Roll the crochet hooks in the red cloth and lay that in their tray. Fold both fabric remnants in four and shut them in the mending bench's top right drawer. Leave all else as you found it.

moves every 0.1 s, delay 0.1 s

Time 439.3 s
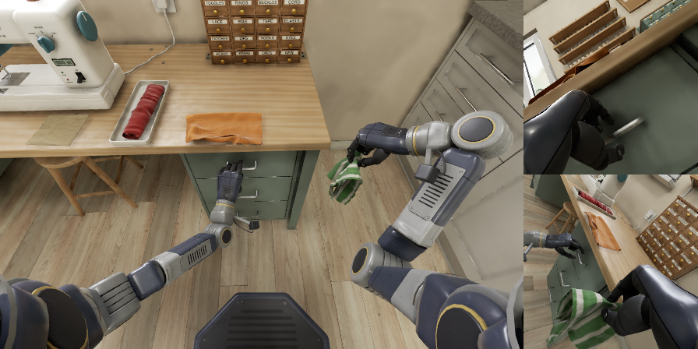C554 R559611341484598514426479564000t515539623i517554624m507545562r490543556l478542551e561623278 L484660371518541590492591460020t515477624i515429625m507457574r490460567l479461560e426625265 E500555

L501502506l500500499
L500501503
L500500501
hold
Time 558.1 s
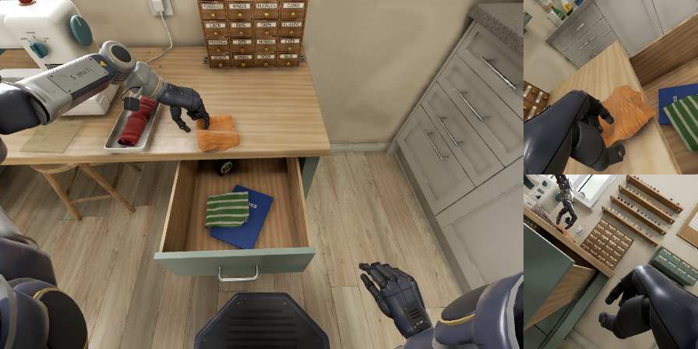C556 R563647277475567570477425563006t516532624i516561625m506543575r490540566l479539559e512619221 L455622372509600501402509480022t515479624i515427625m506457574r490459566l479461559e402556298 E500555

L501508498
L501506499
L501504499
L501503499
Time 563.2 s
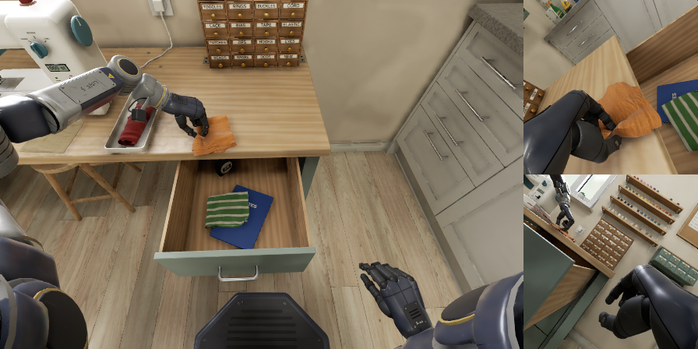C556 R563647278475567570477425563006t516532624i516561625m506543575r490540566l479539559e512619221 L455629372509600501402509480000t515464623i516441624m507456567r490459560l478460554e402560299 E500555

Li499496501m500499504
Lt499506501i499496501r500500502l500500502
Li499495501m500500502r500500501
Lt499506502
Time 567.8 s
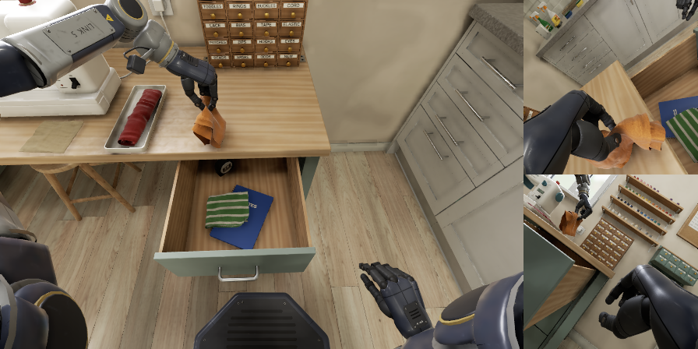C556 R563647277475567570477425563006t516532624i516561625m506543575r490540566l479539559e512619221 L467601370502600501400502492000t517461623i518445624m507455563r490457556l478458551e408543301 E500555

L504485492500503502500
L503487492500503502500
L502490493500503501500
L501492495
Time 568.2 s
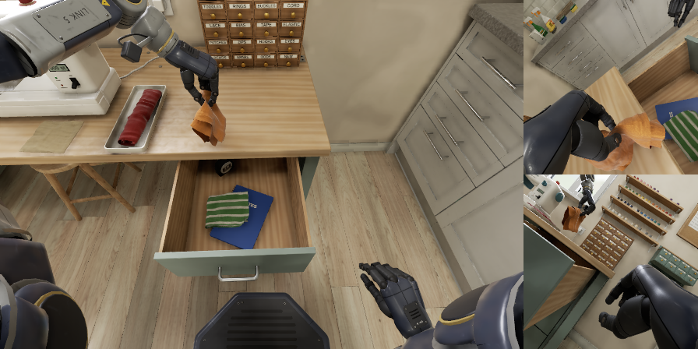C556 R563647277475567570477425563006t516532624i516561625m506543575r490540566l479539559e512619221 L468595367500600501400500496000t517461623i518445624m507455563r490457556l478458551e409539300 E500555

L501495496
hold
hold
hold
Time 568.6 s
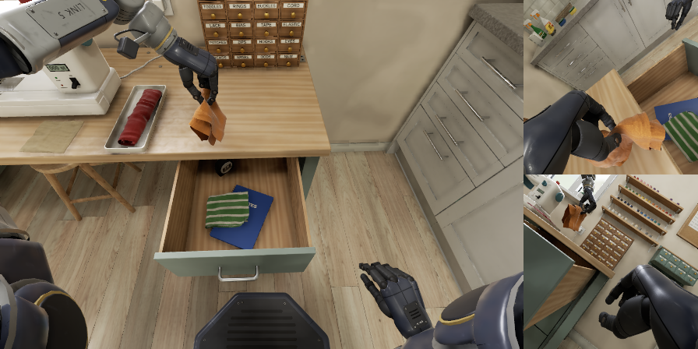C556 R563647277475567570477425563006t516532624i516561625m506543575r490540566l479539559e512619221 L468593366500600501400500497000t517461623i518445624m507455563r490457556l478458551e409538300 E500555

hold
L500499499
hold
hold
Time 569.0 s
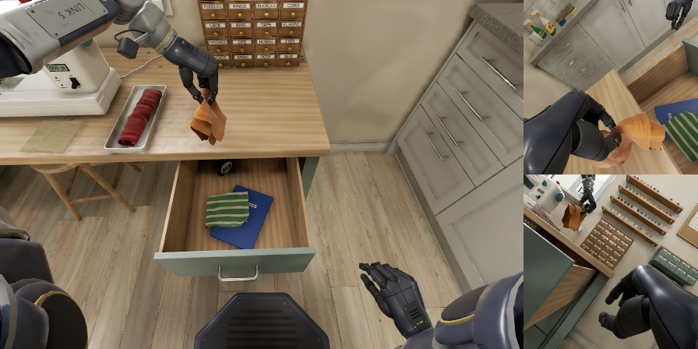C556 R563647277475567570477425563006t516532624i516561625m506543575r490540566l479539559e512619221 L468593366500600500400500497000t517461623i518445624m507455563r490457556l478458551e409538300 E500555

hold
hold
Le498510503
Le496516503
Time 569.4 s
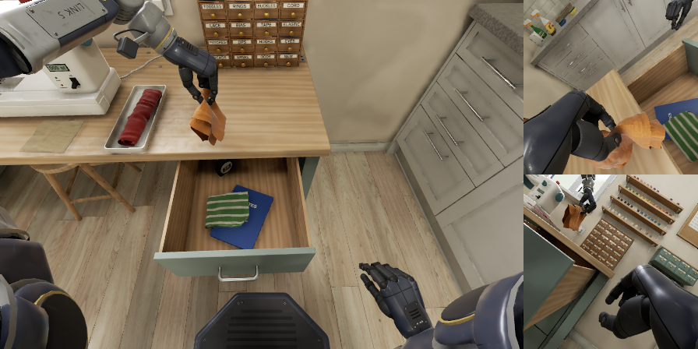C556 R563647277475567570477425563006t516532624i516561625m506543575r490540566l479539559e512619221 L468593366500600501400500497000t517461623i518445624m507455563r490457556l478458551e409538300 E500555

L500500496
L500500491
L500499486499501500500
L501500481499501499500
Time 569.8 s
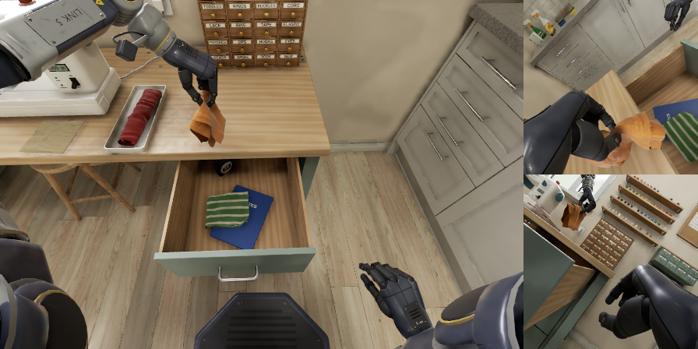C556 R563647277475567570477425563006t516532624i516561625m506543575r490540566l479539559e512619221 L468594363500600500400500497000t517461623i518445624m507455563r490457556l478458551e406542299 E500555

L500502476499500499500e484502487
L500503473499500499500e481509486
L500503473499500499500e482509486
L500504473498500499500e484508486
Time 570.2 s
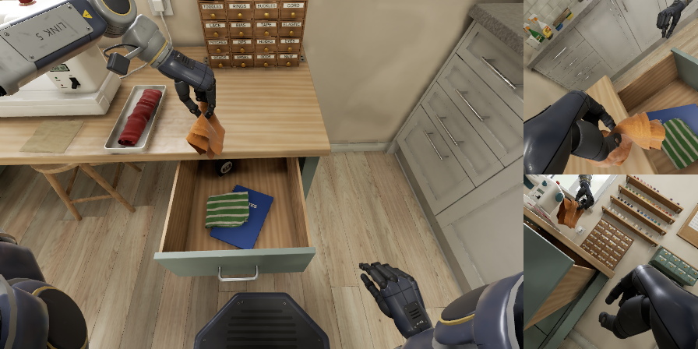C556 R563647277475567570477425563006t516532624i516561625m506543575r490540566l479539559e512619221 L468595353501600499400501498000t517461623i518445624m507455563r490457556l478458551e400543294 E500555

L500506474498500499500e485512487
L500506476499500499500e486513488
L500507478498500499500e489507489
L500508479498500500500e492504491
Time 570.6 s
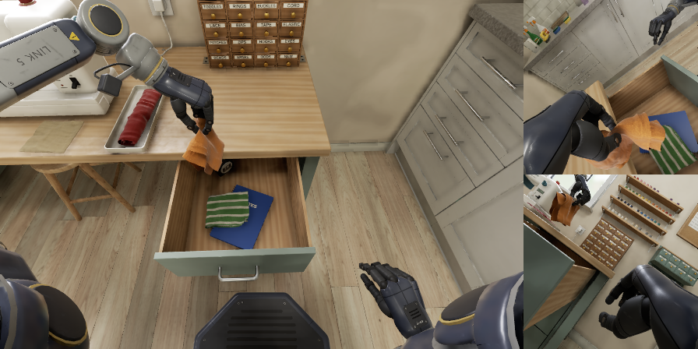C556 R563647277475567570477425563006t516532624i516561625m506543575r490540566l479539559e512619221 L468597343503600497400503498000t517461623i518445624m507455563r490457556l478458551e393547288 E500555

L500511479498500501500e493502491
L500514480497500501500
L499517480497500502500
L499519481497500502500
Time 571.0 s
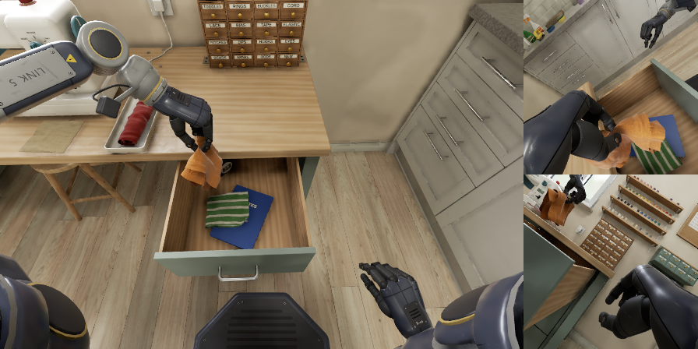C556 R563647278475567570477425563006t516532624i516561625m506543575r490540566l479539559e512619221 L467603334502600493400502497000t517461623i518445624m507455563r490457556l478458551e389548284 E500555

L498522482497500502500
L498523483497500502500
L498523485
L498524487498500501500
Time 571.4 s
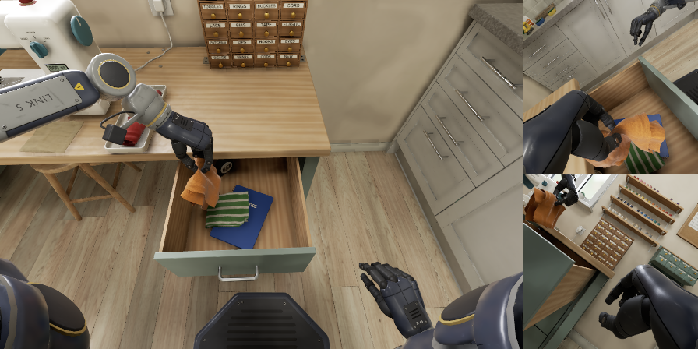C556 R563647278475567570477425563006t516532624i516561625m506543575r490540566l479539559e512619221 L466613327499599489400498497000t517462623i518445624m507455563r490457556l478458551e387551281 E500555

L498524488497500502500
L498523490497500502500
L498522492497500503500
L497523493497500503500
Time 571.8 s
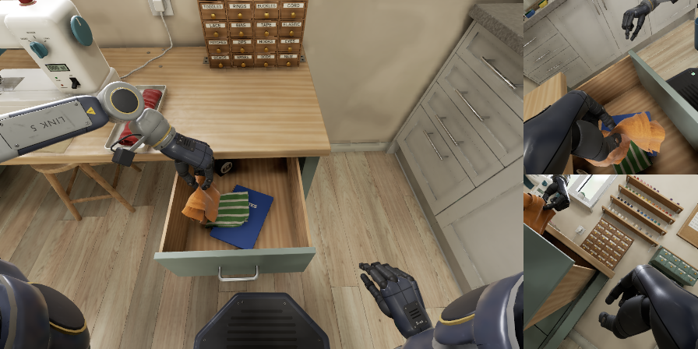C556 R563647278475567570477425563006t516532624i516561625m506543575r490540566l479539559e512619221 L465623322496599484400496497000t517462623i518445624m507455563r490457556l478458551e387554281 E500555

L497524493497500503500
L496524494497500503500
L496524495497500503500
L495525495498500503500
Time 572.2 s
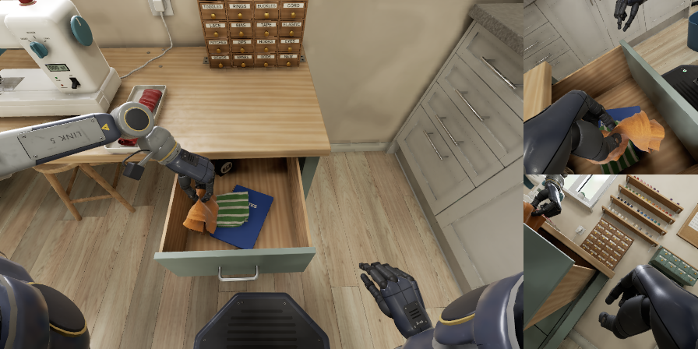C556 R563647278475567570477425563006t516532624i516561625m506543575r490540566l479539559e512619221 L463634319492598479400491498000t517462623i518445624m507455563r490457556l478458551e387558283 E500555

L495524496498500503500
L496521497498500503500i501515494
L497516499498499502500
L498511499e502508502
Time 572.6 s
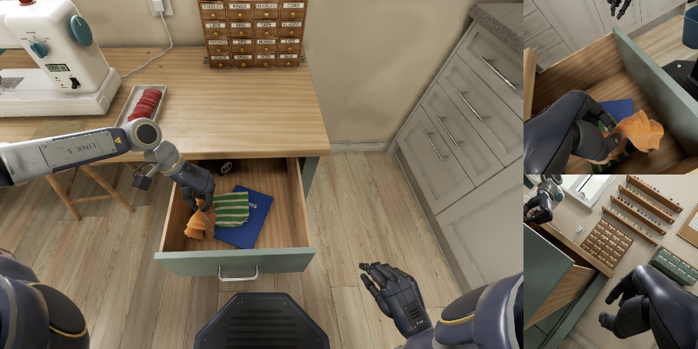C556 R563647278475567570477425563006t516532624i516561625m506543575r490540566l479539559e512619221 L461644318488596476401487498000t516462623i516446624m507455563r490457556l478458551e389562285 E500555

L499506499499500501500t501483493i503515493e501506501
Le501503501
hold
hold
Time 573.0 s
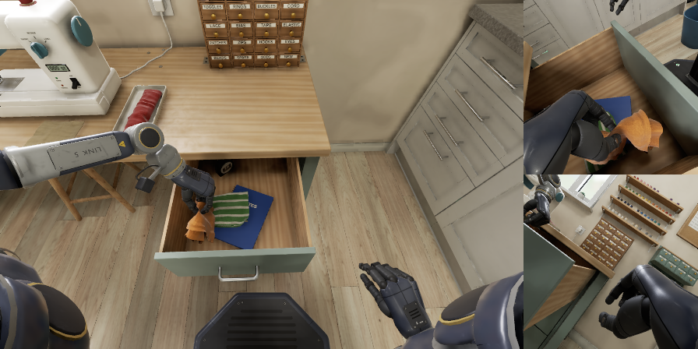C556 R563647277475567570477425563006t516532624i516561625m506543575r490540566l479539559e512619221 L460647318487596475401486498000t516462623i517446624m507455563r490457556l478458551e389565285 E500555

hold
hold
hold
hold
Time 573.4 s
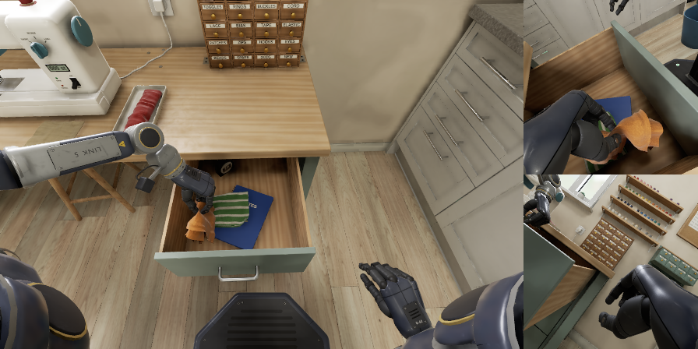C556 R563647278475567570477425563006t516532624i516561625m506543575r490540566l479539559e512619221 L460647318487596475401486498000t517462623i517446624m507455563r490457556l478458551e389565285 E500555

hold
hold
hold
hold
L501502500
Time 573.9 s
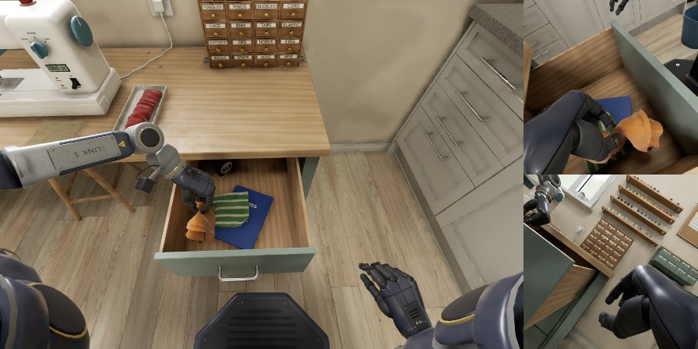C556 R563647278475567570477425563006t516532624i516561625m506543575r490540566l479539559e512619221 L460647318487596475401486498000t517462623i517446624m507455563r490457556l478458551e389565285 E500555

L502504500501500501500
L502505499
L502505499
L502505499
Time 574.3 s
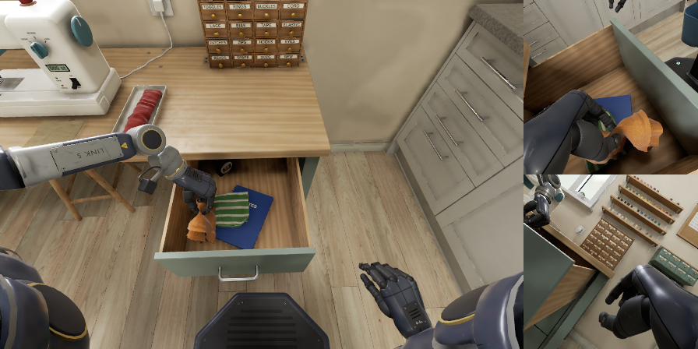C556 R563647278475567570477425563006t516532624i516561625m506543575r490540566l479539559e512619221 L461648318486596475401485498000t517462623i517446624m507455563r490457556l478458551e390565286 E500555

L502505499
L503505499
L503504500500500501500
L503504500
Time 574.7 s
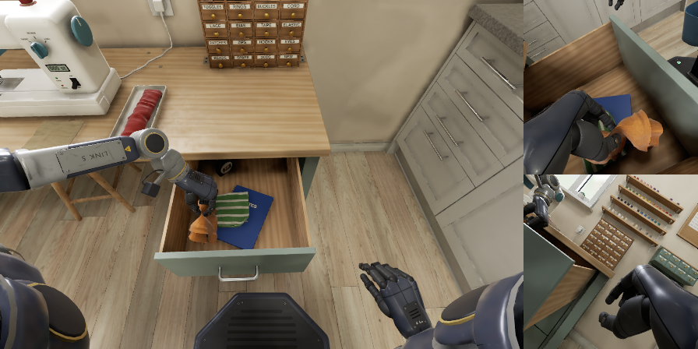C556 R563647278475567570477425563006t516532624i516561625m506543575r490540566l479539559e512619221 L461651318487596475401486498000t517462623i517446624m507455563r490457556l478458551e390567286 E500555

L503505499
L503505499
L503504500501500501500
L503504499
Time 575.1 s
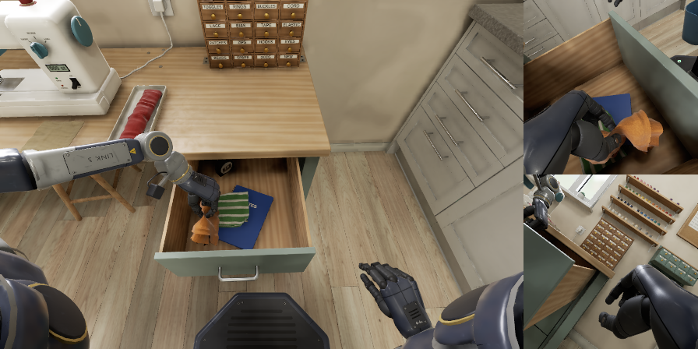C556 R563647277475567570477425563006t516532624i516561625m506543575r490540566l479539559e512619221 L462653318486596475401485498000t517462623i517446624m507455563r490457556l478458551e391568288 E500555

L504504499
L504504499
L504504499
L504504499
